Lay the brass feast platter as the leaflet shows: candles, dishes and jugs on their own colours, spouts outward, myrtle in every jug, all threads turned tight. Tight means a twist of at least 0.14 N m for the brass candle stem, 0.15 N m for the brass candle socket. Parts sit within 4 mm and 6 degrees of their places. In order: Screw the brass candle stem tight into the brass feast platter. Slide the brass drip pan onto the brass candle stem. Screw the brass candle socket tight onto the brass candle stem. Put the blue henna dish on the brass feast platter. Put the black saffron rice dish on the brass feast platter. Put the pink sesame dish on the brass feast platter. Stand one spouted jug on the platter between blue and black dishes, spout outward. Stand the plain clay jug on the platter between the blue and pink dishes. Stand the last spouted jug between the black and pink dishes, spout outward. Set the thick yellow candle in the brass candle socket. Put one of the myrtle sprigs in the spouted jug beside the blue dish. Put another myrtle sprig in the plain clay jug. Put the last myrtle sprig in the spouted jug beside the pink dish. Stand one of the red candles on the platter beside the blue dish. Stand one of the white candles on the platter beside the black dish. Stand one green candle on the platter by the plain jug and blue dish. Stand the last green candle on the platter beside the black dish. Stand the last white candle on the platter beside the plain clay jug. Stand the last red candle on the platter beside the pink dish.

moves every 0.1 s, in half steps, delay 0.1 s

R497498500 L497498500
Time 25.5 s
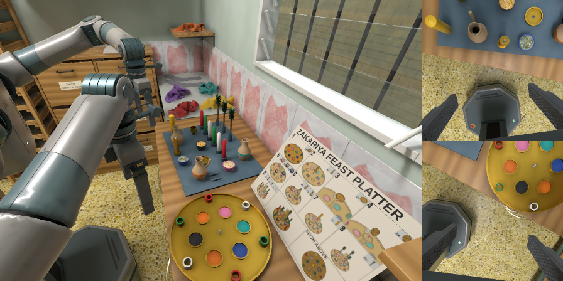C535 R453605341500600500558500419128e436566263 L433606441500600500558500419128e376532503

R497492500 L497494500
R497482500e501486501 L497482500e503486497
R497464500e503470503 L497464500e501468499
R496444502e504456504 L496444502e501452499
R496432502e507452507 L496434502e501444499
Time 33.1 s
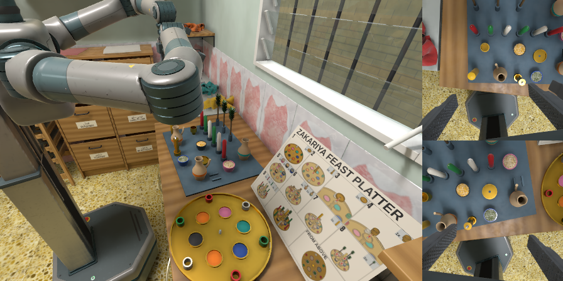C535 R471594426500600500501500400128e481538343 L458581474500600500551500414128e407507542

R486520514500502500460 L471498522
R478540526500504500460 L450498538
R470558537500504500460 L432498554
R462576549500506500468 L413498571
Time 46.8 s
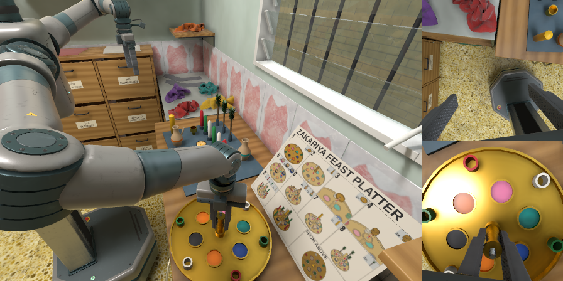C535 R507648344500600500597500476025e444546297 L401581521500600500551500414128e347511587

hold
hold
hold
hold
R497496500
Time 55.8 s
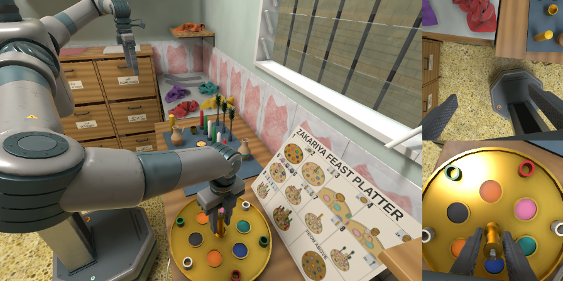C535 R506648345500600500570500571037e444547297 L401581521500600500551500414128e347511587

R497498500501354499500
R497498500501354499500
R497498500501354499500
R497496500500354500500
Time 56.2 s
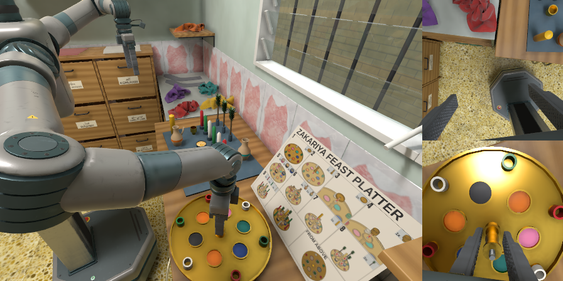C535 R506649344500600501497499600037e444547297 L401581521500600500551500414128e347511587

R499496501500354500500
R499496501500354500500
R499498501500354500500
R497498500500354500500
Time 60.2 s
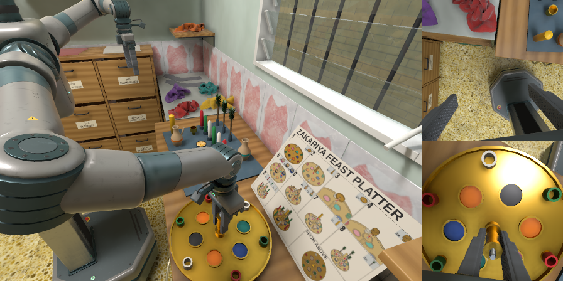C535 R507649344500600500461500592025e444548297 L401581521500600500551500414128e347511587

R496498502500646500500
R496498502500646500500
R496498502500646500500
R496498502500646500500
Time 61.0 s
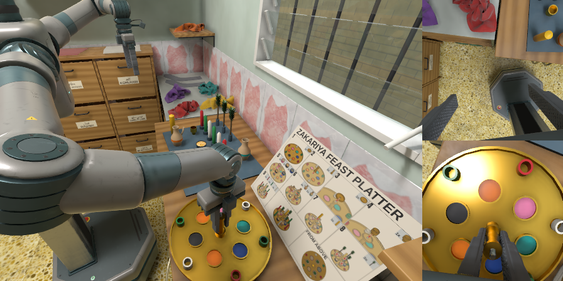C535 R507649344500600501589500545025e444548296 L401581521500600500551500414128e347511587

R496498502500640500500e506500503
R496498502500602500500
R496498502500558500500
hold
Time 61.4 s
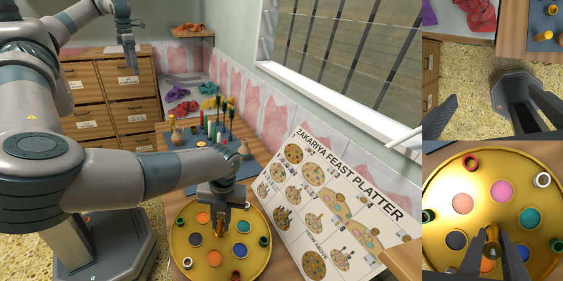C535 R507649344500600500597500475025e444547297 L401581521500600500551500414128e347511587

hold
hold
hold
R496498502500498500512
R496498502500488500500
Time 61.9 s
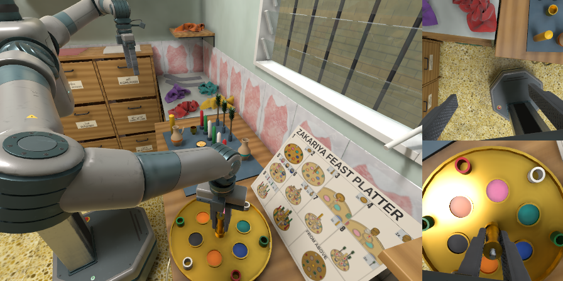C535 R507649344500600500596500472025e444547297 L401581521500600500551500414128e347511587

R496498502500452500500
R499496501500410500500
R499496501500376500500
R499496501500360500500
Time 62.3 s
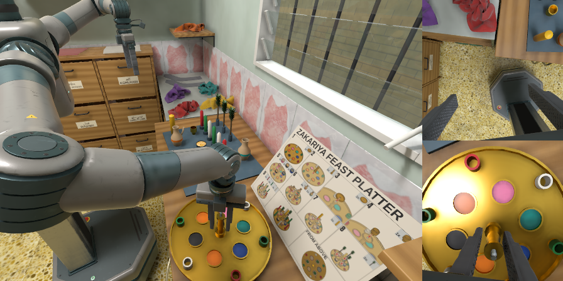C535 R506649344500600500600500500037e444547297 L401581521500600500551500414128e347511587

R499496501499356499500
R497498500499354499500
R497498500500354500500
R497498500500354500500
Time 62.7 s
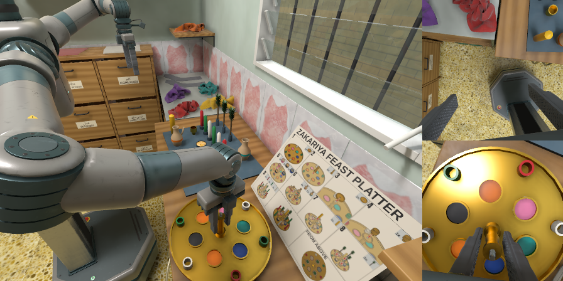C535 R506649345500600500570500571037e444548297 L401581521500600500551500414128e347511587

R497498500500354500500
R497498500500354500500
R497496500500354500500
R497496500500354500500
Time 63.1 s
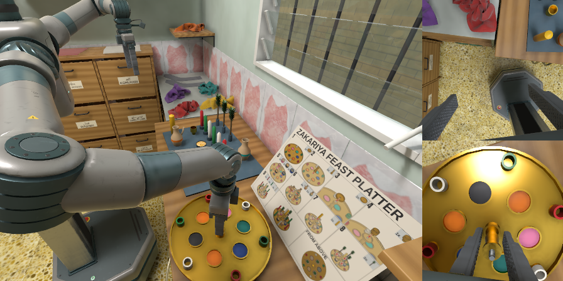C535 R506649345500600500498500600037e444548297 L401581521500600500551500414128e347511587

R497496500500354500500
R497498500500354500500
R497498500500354500500
R499498501500354500500
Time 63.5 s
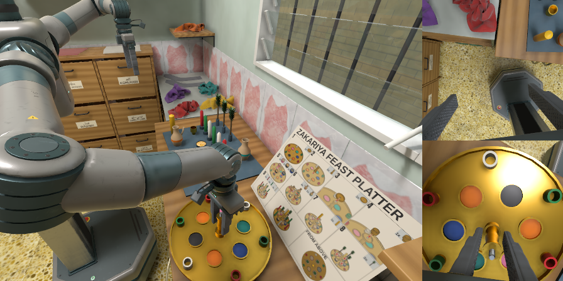C535 R506649344500600500427500568037e444548297 L401581521500600500551500414128e347511587

R499496501501354501500
R499496501501354501500
R497496500500354500500
R497498500500352500500
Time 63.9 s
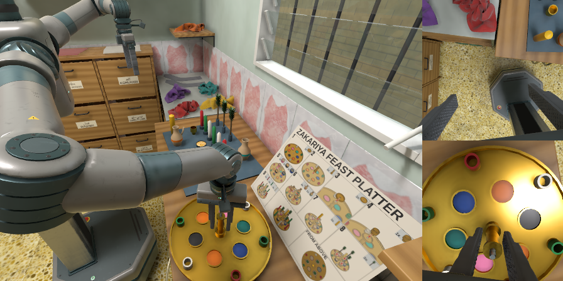C535 R507649345499600500400499495037e444548297 L401581521500600500551500414128e347511587

R497498500500352500500
R497498500500354500500
R497498500500354500500
R497498500500354500500
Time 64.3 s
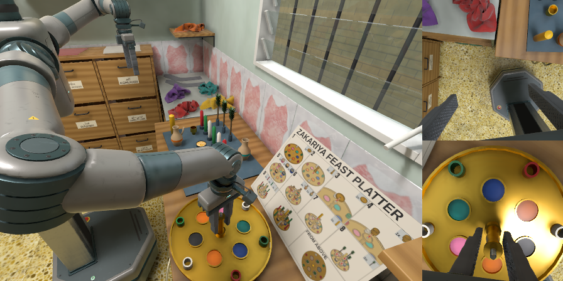C535 R507649345500600500435500424037e444548297 L401581521500600500551500414128e347511587

R497496500500354500500
R497496500500360500500
R497496500500398500500
hold
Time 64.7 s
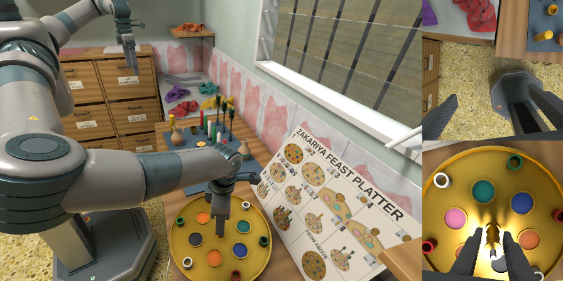C535 R506649344500600500507500400037e444548297 L401581521500600500551500414128e347511587

R497498500500476500500
hold
hold
hold
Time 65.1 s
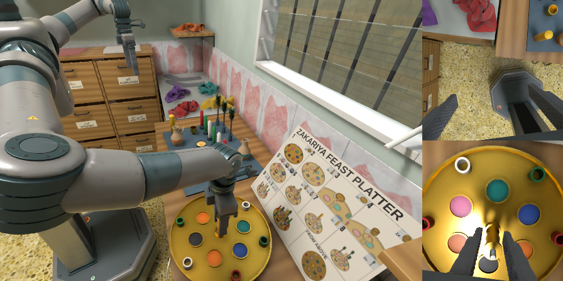C535 R506649344500600500524500403037e444548297 L401581521500600500551500414128e347511587

hold
R496498502499502499480
R496498502499512499500
R497498500500550500500
R497496503500594500500
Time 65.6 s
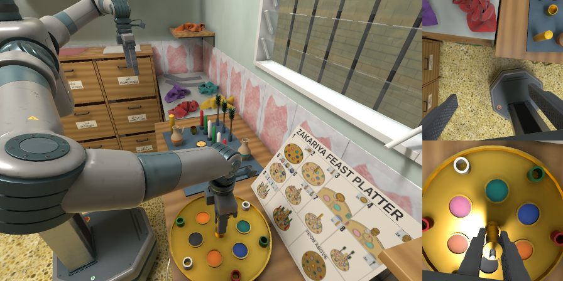C535 R506649344500600499517499401025e444548297 L401581521500600500551500414128e347511587

R497498503500628500500
R497498503500644500491
R497498503500648500500
R496498502500650500500
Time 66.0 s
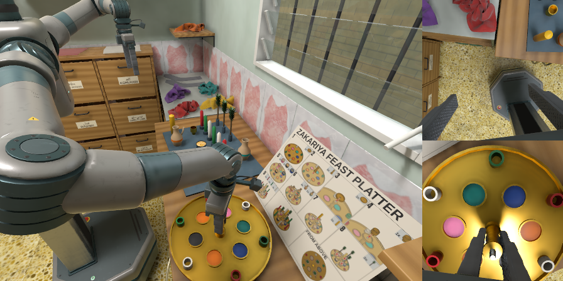C535 R506649344499600500447499415025e444548297 L401581521500600500551500414128e347511587

R496498502500650500500
R497498500500652500500
R497498500500652500500
R497498500499652499500
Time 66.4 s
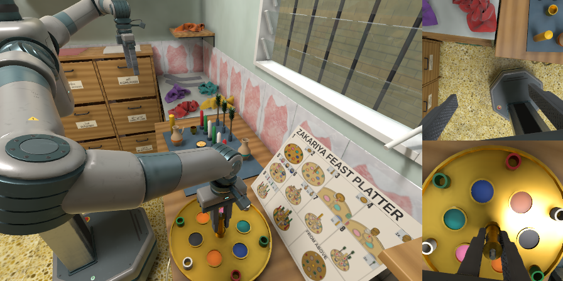C535 R506649344499600500402499481025e444548297 L401581521500600500551500414128e347511587

R497498500499650499500
R496498502500650500500
R496498502500650500500
R496498502500652500500
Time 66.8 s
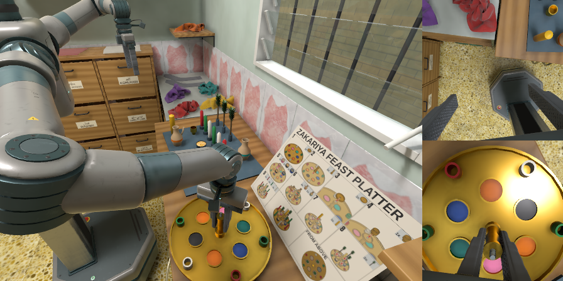C535 R507649344500600500420499559025e444548297 L401581521500600500551500414128e347511587

R496498502500652500500
R496498502500652500500
R496498502500650500500
R496498502500648500500
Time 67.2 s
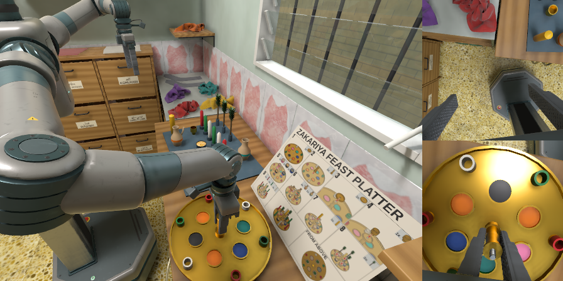C535 R507649344500600501479499598025e444548297 L401581521500600500551500414128e347511587

R496498502500636500500
R496498502499620499500
R499498501499596499500
R500498500500572500500
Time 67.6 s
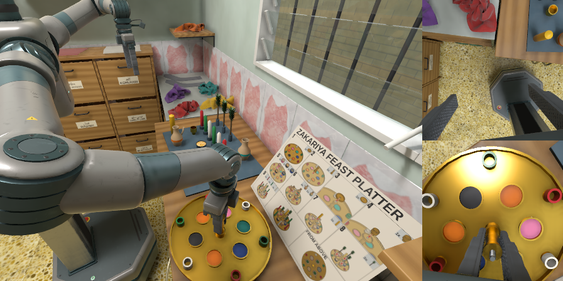C535 R506649345500600500554500584026e444548297 L401581521500600500551500414128e347511587

R500496500500546500500
hold
hold
hold
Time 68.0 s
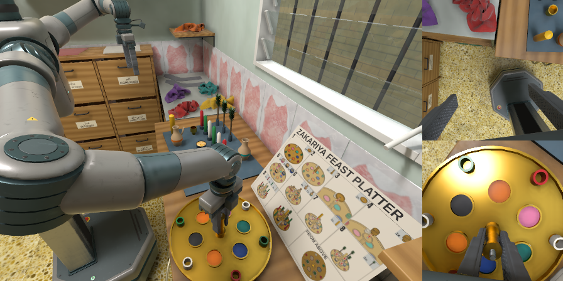C535 R507649344500600500569500572025e444548297 L401581521500600500551500414128e347511587

hold
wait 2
R496496502500502500517
hold
hold
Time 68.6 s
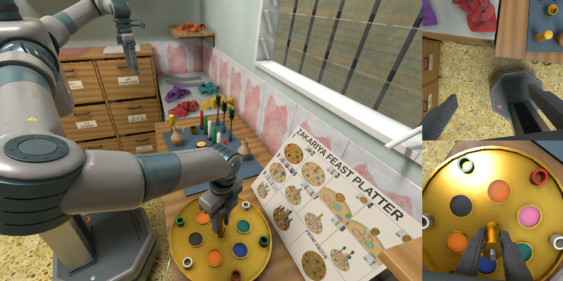C535 R506649345500600500570500572042e444548297 L401581521500600500551500414128e347511587

hold
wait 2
R497482500
R497464500
R497436500
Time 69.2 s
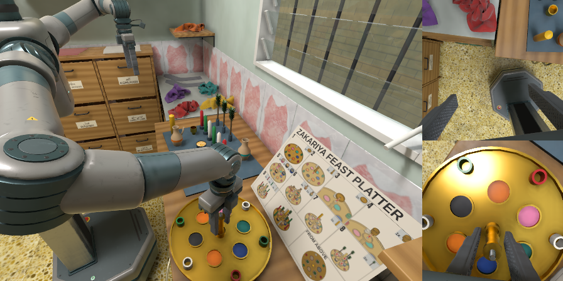C535 R506648345500600500570500571042e444547296 L401581521500600500551500414128e347511587

R497412503
R496388513
R494374527
R484388563500492500500
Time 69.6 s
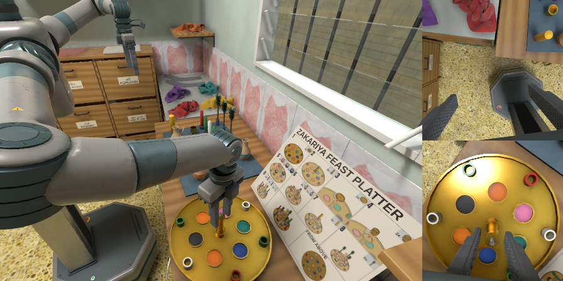C535 R506635345500600500570500571042e442541295 L401581521500600500551500414128e347511587

R478412598500486500532
R473442627500474500500
R472464642500466500500e564594558
R471480649500462500500e571598570
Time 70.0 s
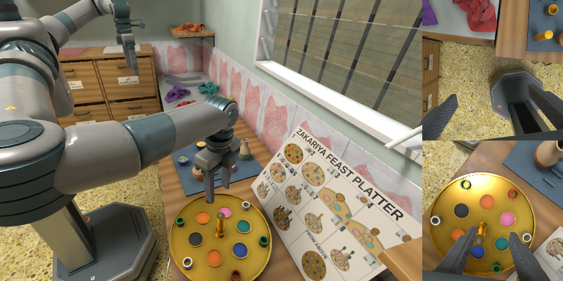C535 R504622357501600500565499576074e444544297 L401581521500600500551500414128e347511587

R470488653500460500500e577596584
R470492653500458500500
R467494654500458500500
R467494654500458500500
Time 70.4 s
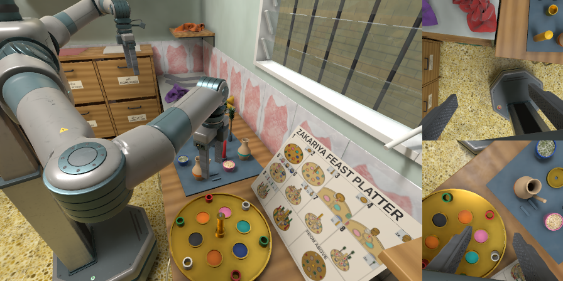C535 R499619384500600500545500589074e459563312 L401581521500600500551500414128e347511587

R468496652500458500500e576554623
R468500652500458500500e575530624
R470508651500458500500e571516626
R471528644500458500500e558526625
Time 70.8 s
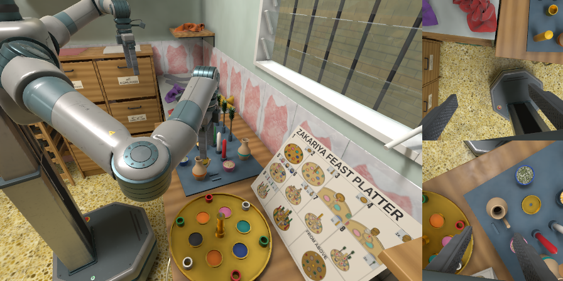C535 R495619408500600500523500597074e471570332 L401581521500600500551500414128e347511587

R473550632500458500500e542540615
R477572602500458500500
R482582574501460499500
R490580543501460499500
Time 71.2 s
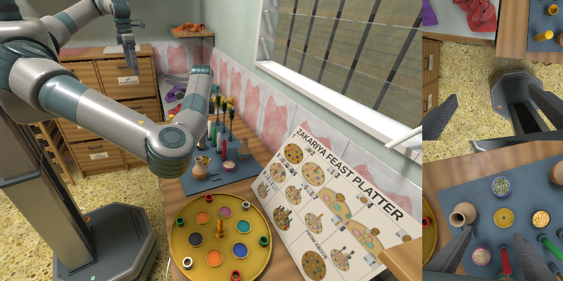C535 R492626427500600499503501600074e476574345 L401581521500600500551500414128e347510587

R492568523503460500500
R496548510503464500500
R497530503501470499500
R499514501
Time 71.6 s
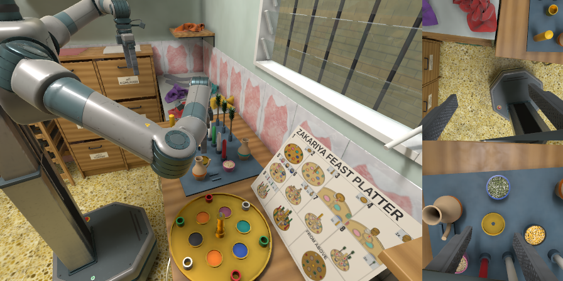C535 R490638432500600500479500598074e475580349 L401581521500600500551500414128e347511587

R497506500500490500500
hold
hold
hold
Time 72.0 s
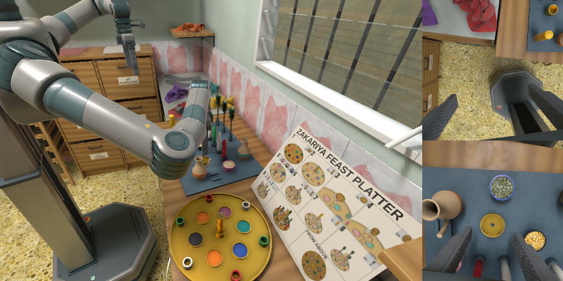C535 R490640433500600500473500596074e475580349 L401581521500600500551500414128e347511587

R499512499
R499526499
R499548499
R499564499
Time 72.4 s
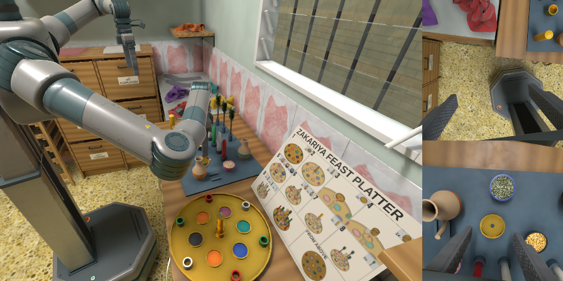C535 R490643433500600500473500596074e474582349 L401581521500600500551500414128e347511587

R499570499
R499566499
R497552500
R497536500
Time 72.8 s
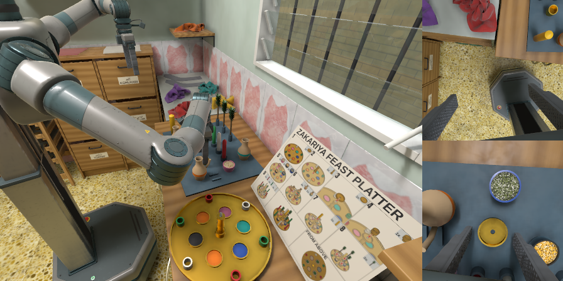C535 R491654432499600500473500596074e472586349 L401581521500600500551500414128e347511587

R497520500
hold
R499502499
R499500499
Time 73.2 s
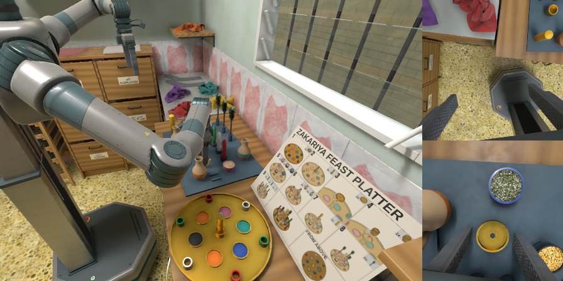C535 R490657433500600500473500596074e472587350 L401581521500600500551500414128e347511587

R499500499500500500460
R499500499500500500460
R497498500500500500460
R497498500501500499490
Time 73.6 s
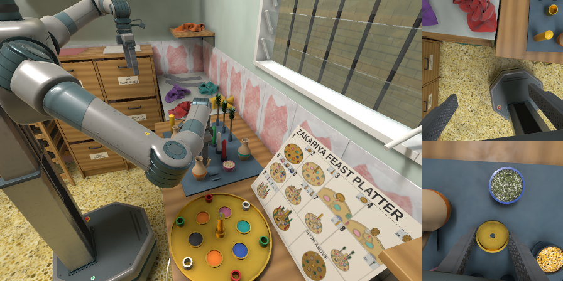C535 R490657432500600500473500596057e472587349 L401581521500600500551500414128e347511587

R497498500500500500490
R499498499500500500490
hold
hold
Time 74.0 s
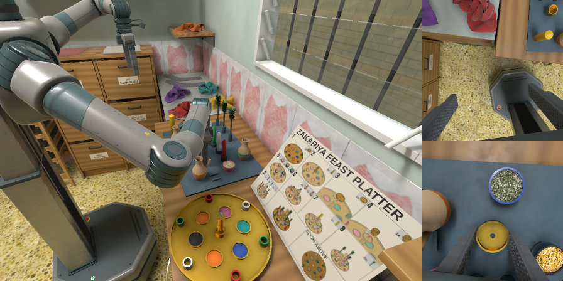C535 R490657432500600500473500596057e472587349 L401581521500600500551500414128e347511587

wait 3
R497488500
R499472499
R500446500501494499500
R503422497500488500500
R505394491500480500500
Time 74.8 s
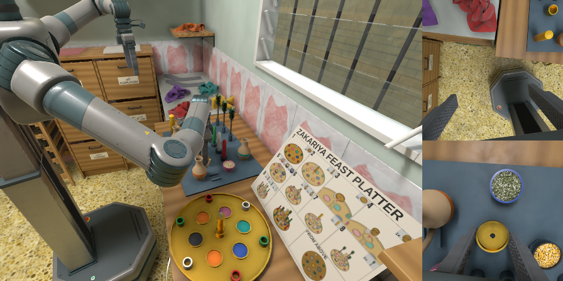C535 R491651432500600501471500596057e473585349 L401581521500600500551500414128e347511587

R512374481500472500500
R526368464500468500500
R541378445500466500500
R558410419499466501500
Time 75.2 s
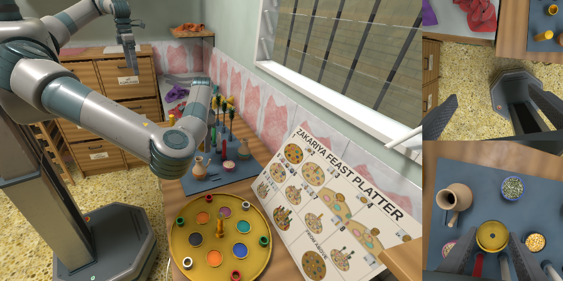C535 R494631428500600500456500590057e476575345 L401581521500600500551500414128e347511587

R570442398499466501500
R566470378500466500500
R556484366500466500500
R539492358500466497500
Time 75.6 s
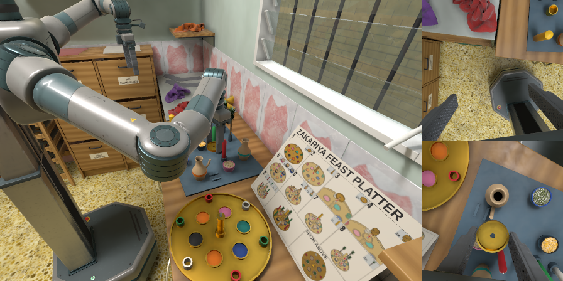C535 R505624411500600500440499580057e472567332 L401581521500600500551500414128e347511587

R525494352499466499500
R512494351499466499500
R505494350500468500500
R498494352500468500500
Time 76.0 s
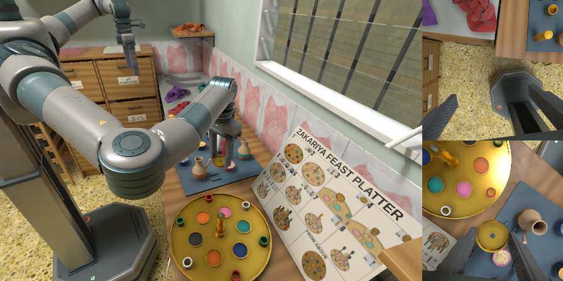C535 R508624387500600500426500567057e462559315 L401581521500600500551500414128e347511587

R494494350500466500500
R491494350499466499500
R491494353499466499500
R491498364499466499500
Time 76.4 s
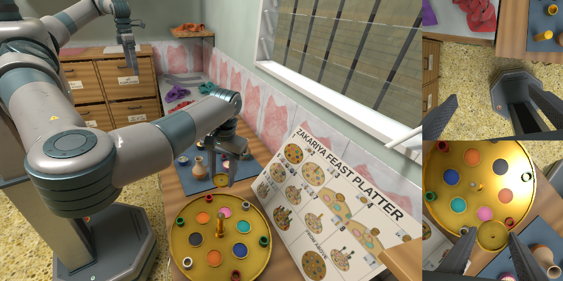C535 R508624363500600500415500552057e450548301 L401581521500600500551500414128e347511587

R490504383500466500500
R492512410500466500500
R493520435499466501500
R496520460497470500500
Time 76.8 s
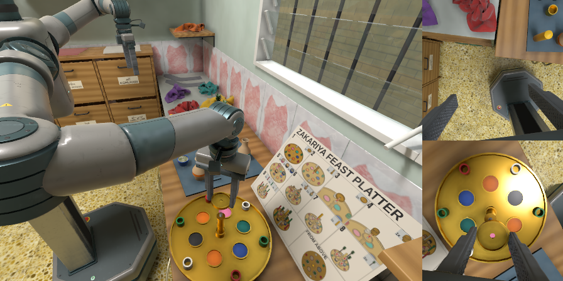C535 R507625347500600500406500535057e441540294 L401581521500600500551500414128e347511587

R497516480499476499500
R498508493
R497502497500492500500
hold
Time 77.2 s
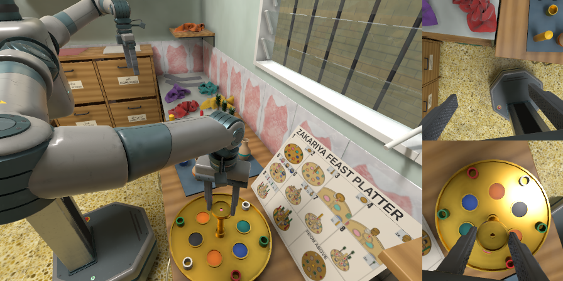C535 R507628344500600500403500525057e441540294 L401581521500600500551500414128e347511587

hold
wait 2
R496504502
R496508502
R496512502
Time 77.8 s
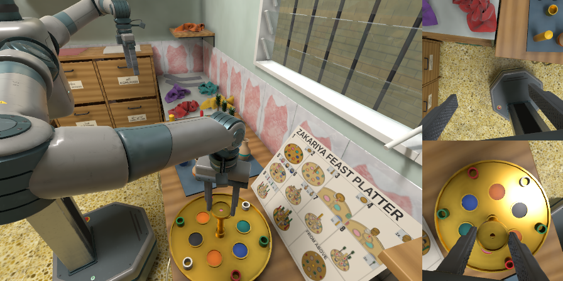C535 R507628344500600500403500525057e441540294 L401581521500600500551500414128e347511587

R497512500
R497514500
R497514500
R497516500
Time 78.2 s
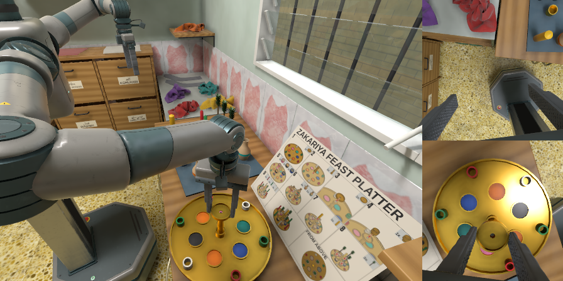C535 R506631344500600500403500525057e441541294 L401581521500600500551500414128e347511587

R497516500
R499514501
R499510501
hold
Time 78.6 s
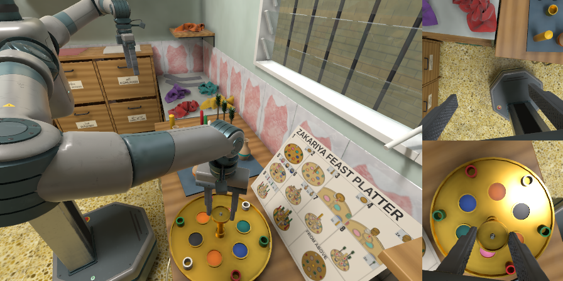C535 R506634344500600500403500525057e442541295 L401581521500600500551500414128e347511587

R497502500
hold
hold
R496498502500500500517
hold
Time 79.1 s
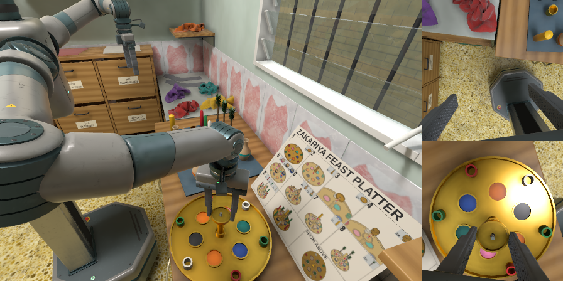C535 R507635344500600500403500525057e442542295 L401581521500600500551500414128e347511587

hold
R497498500
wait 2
R497482500
R496466504
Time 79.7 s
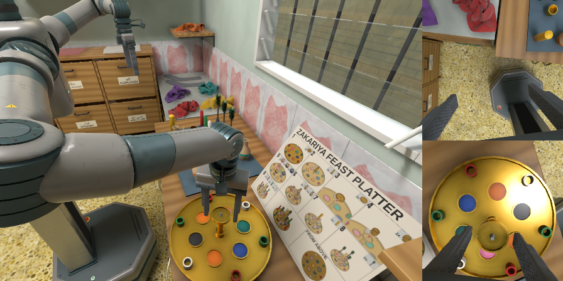C535 R506635344500600500403500525074e442542295 L401581521500600500551500414128e347511587

R493444521501496499500
R488434544501492499500
R481436578500486500500
R476448609500480500478
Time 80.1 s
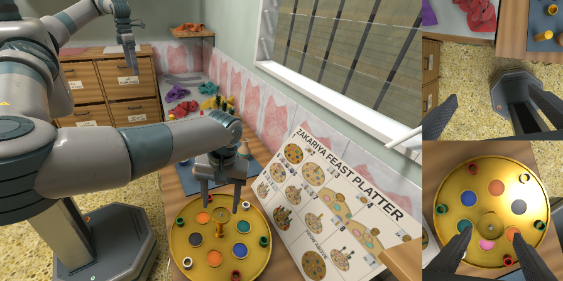C535 R505626350500600500402500522074e442541295 L401581521500600500551500414128e347511587

R471464632500476500500
R469478642500476500500e565554554
R467488645500476500500
R467492645500476500500
